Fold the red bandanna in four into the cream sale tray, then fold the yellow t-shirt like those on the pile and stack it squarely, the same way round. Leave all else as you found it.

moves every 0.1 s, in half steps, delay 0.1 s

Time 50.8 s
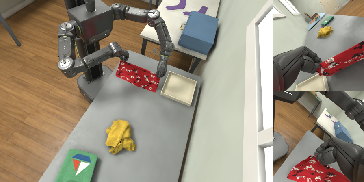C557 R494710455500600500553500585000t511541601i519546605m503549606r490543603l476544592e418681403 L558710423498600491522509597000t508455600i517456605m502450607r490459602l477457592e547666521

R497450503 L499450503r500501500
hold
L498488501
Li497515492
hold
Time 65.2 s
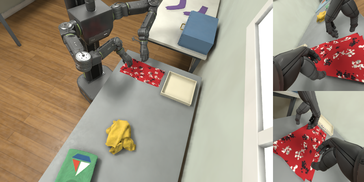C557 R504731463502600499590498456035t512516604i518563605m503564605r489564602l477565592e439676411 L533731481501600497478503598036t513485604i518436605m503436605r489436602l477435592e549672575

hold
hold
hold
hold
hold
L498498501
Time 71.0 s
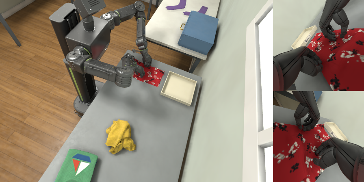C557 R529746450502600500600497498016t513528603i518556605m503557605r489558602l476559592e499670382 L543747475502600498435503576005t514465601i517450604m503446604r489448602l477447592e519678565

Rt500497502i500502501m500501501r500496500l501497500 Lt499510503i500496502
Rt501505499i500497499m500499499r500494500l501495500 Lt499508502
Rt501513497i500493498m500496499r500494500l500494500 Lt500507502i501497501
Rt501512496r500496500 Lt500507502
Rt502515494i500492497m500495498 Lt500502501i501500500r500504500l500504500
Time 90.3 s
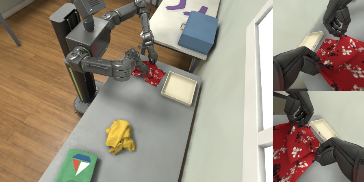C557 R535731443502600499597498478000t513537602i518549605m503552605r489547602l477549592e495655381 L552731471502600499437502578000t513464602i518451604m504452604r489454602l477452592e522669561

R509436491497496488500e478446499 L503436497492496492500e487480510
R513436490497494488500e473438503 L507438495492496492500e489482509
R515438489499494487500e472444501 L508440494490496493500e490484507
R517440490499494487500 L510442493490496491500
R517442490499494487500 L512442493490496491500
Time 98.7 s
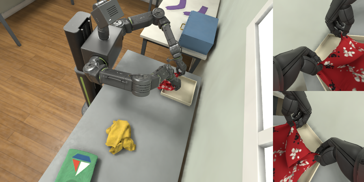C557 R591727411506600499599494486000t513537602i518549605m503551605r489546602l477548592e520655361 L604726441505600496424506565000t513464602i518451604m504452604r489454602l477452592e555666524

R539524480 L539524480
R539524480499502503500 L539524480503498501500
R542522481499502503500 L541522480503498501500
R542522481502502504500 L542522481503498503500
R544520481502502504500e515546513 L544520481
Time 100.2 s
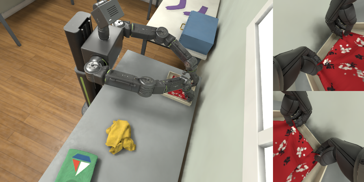C557 R619742399493600501598507483000t513537602i518549605m503551605r489546602l477548592e530678375 L632742429495600504421493561000t513464602i518451604m504452604r489454602l477452592e561681491

hold
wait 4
R496498502 L496498500
hold
R496498502
hold
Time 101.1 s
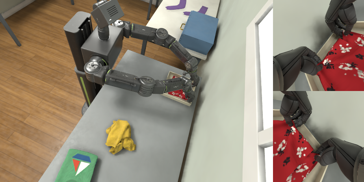C557 R619742399493600501598507482000t513537602i518549605m503551605r489546602l477548592e530679376 L632742428495600504420493560000t513464602i518451604m504452604r489454602l477452592e561682490

hold
R496496500t500503499m500499500 Lt500497499
Ri499497499 L496496500t500498500i500503499
R496494500t500499500i500499499m501500500r500502500l500502500 Lt500501501i500501500m500499500r500498501l499499500
Rt500493502i500502500m500501500r500505500l500505500 L498494501t499507502i500498501m500496501r500494501l499495500
Rt499489502i500504500m500502500r500507500l500506500 Lt499510502i500495501m500495501r500492500l500495500
Rt499489502i500505501r500506500l500506500 Lt499510502l500494500
L496498500t500506501l500496500
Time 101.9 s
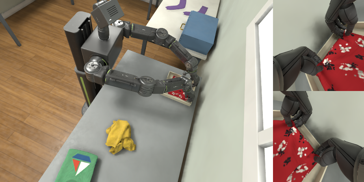C557 R619742399493600501598507482007t513532603i518550605m503552605r489551602l477552592e530679376 L632742428495600504420493560007t513469604i518449605m503449605r489450602l477449592e561682489

Lm500498500
hold
Rt500497500i500502500m500503500r500503500l500502500 Lt500502500i500499500m500497500r500498500l500498500
R497496499i500503500l500503500 L496496500t500504500i500497500m500495501r500496500l500496500
R497494499 L496494500t500503500m500494501
R497492499 L498492501
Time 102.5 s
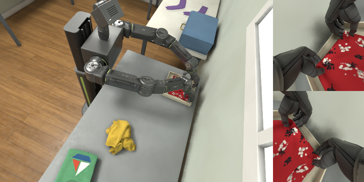C557 R619742399493600501598507482019t512523604i518555605m503555605r489556602l476557592e530679376 L632742428495600504420493560018t512476605i518445605m504446605r489445602l477443592e561681490

R497490499 L498490501
R497488499 L499486498
R500484500 L499484498
R500478500 L499478498m500502500
R500472500t501499500i500501500m500501500r500501500l500501500 L498472501t500501500i500499500m500501500r500499500l500499500
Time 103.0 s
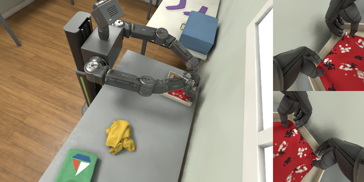C557 R619740399493600501598507482022t512522604i518557605m503556605r489557602l476559592e530678375 L633740428495600504420493560023t512478605i518443606m504441606r489443602l477441592e561681489

R496462500 L496462502
R489452500t500497500i500502500m500503500r500503500l501502500 L493452503t500503500i500498500m500499500r500498500l500498500
R463438501500500496500t500494500i500505500m500506500r500505500l501505500e482444455 L471438513497502497500t500506500i500495500m500495500r500495500l500495500e500450544
R432430499499500492500t500497500i500502500m500503500r500503500l500503500 L447428523495506493500t500502500i500498500m500498500r500498500l500498500e498434580
R406428495500500489500t500493500i500507500m500507500r500507500l500507500 L427430532494508492500t500506500i500494500m500494500r500494500l500494500
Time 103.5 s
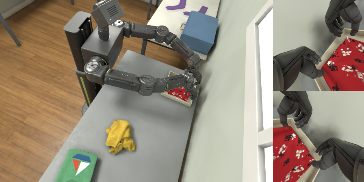C557 R618732399494600501598506482027t513520604i518559605m503559605r489560602l477561592e529673373 L632732428495600504420494560027t512480605i518441606m504441606r489440602l477439592e561676492

R395434490500500489500t500498500i500502500m500502500r500502500l500502500 L417434534492508492500t500501500i500499500m500499500r500499500l500499500
R392444482t500494500i500506500m500506500r500506500l500506500 L419444534494508496500t500507500i500493500m500494500r500494500l500494500
R395452474t500498500i500502500m500501500r500501500l500501500 L422452530497510499500t500501500i500499500m500499500r500499500l500499500
R394456468t500494500i500505500m500505500r500505500l500505500e435454428 L424456525500510500500t501506500i500494500m500494500r500494500l500494500
R393460462t500498500i500502500m500501500r500502500l500502500 L422458521501512502500t501501500i500499500m500499500r500499500l500499499
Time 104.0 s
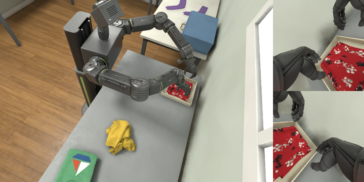C557 R599719397501600500598499482040t512513604i518566605m503566605r489566602l477568592e517657354 L618719435501600500424501565039t512486605i518435606m503435606r489434602l477432592e558664512

R391462456t500495500i500505500m500505500r500505500l500504500 L423460519501512502500t500506500i500495500m500495500r500495500l500495499
R390464450t500498500i500502500m500502500r500502500l500501500 L422462517501512502500t500502500i500499500m500499500r500499500l500499500e478476545
R390468444t500496500i500504500m500504500r500504500l501502500 L423466514500510500500t500505500i500495500m500495500r500495500l500497500e478478540
R389472437t500498500i500502500m500502500r500502500l500502500 L423472510501510502500t500502500i500498500m500498500r500498500e479478536
R388476429t500496500i500504500m500504500r500504500l500504499 L424476507501510502500t500505500i500495500m500495500r500495500l501498500
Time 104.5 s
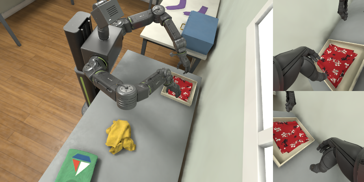C557 R578712388501600500598499482049t512509604i518570606m503570605r489571602l477572592e501651339 L602712439501600500429500570047t513491605i518431606m503431606r489430602l477428592e554659523

R387480423t500498500i500502500m500502500r500502500 L424478505501512502500t500503500i500498500m500498500r500498500l500497500
R387484417t500496500i500504500m500504500r500504500l500504499e372526434 L424484501500512500500t500504500i500496500m500496500r501496500
R393490416l500501500e369534442 L430488500500510500500t500503500l500497499
R421494441l500501500 L449494498l500498499
R455498467 Lr500499500
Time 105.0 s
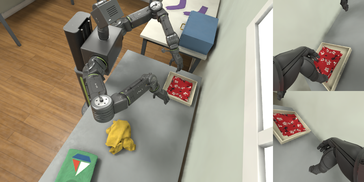C557 R555707372501600500598499482058t512504604i518575606m503575605r489576602l477577591e476654325 L587708440501600500435501576058t512496605i518425606m503425606r490425602l477424592e550656530

Rl500501500
hold
hold
hold
B498498499
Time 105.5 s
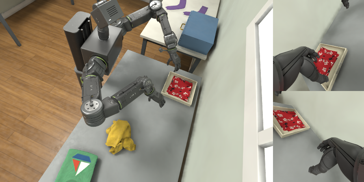C557 R550707368500600500598500482060t512503604i518576606m503576605r489576602l477577591e469656322 L584708440500600500436500576060t512497605i518425606m503425606r490424602l478426592e549655530

B494491497
B487482494
B480473491
B474465488
B469458485
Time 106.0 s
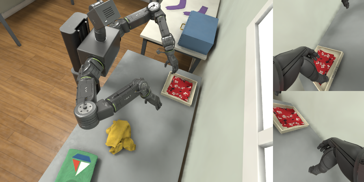C557 R542707361500600500598500481060t512503604i518576606m503576605r489576602l477577591e459656317 L577708433500600500437500578060t512497605i518425606m503425606r490424602l478426592e544655523

B466453483
B463450482
B462449482
B462449482
B463450483
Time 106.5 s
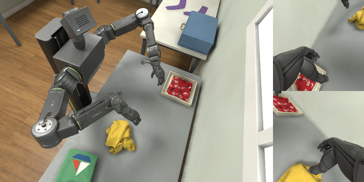C557 R513707339500600500597500475060t512503604i518576606m503576605r489576602l477577591e425656297 L553707408500600500441500581060t512497605i518425606m503425606r490424602l478426592e522655498

R501500502 L499500503 B465453484
B470459486
B475466488
B481473490
B487482493
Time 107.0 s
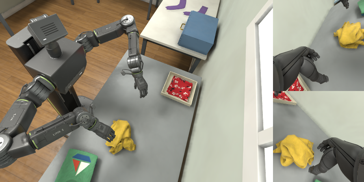C557 R478707315500600501595500469060t512503604i518576606m503576605r489576602l477577591e393656281 L522707381501600501447500585060t512497605i518425606m503425606r490424602l478426592e501656476

B494492497
hold
hold
hold
L495496498500502500500
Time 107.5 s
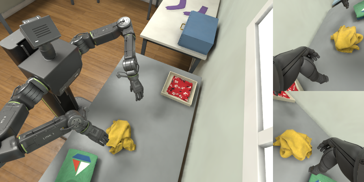C557 R473708311500600500595500468060t512503604i518576606m503576605r489576602l477577591e386656278 L518708377500600500448500585060t512497605i518425606m503425606r490424602l478426592e497656472

L493496499
hold
hold
hold
hold
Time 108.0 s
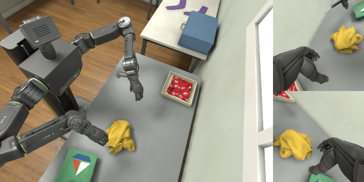C557 R472707311500600500595500468060t512503604i518576606m503576605r489576602l477577591e386656278 L517707377500600500449500586060t512497605i518425606m503425606r490424602l478426592e497656472

hold
R517502469499496498500t500501500i500501500r500498500l500499500
R535508436499494498500t501506500i500498500m500499500r500497500l500498501
R547516414498492496500t500503500i500499500m500498500r500499500
R549524408498490496500t500502500m500499500r500497500l500499500
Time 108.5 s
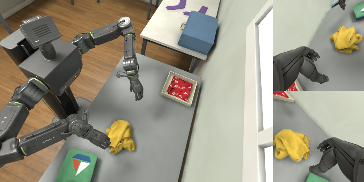C557 R476708305500600500595500470057t513506604i518575606m503575605r489574602l477574592e385657278 L517707377500600500448500586060t512497605i518425606m503425606r490424602l478426592e497656472

R550530415498490496500t500506500i500497500m500497500
R549536422498490495500t500502500i500496500m500496500r500496500l500498500e523512498
R546542431498492495500i500496500
R545548439498492495500t500503500i500499500m500499500r500497500l500498500
R542560447498492495500t500508500i500497500m500498500
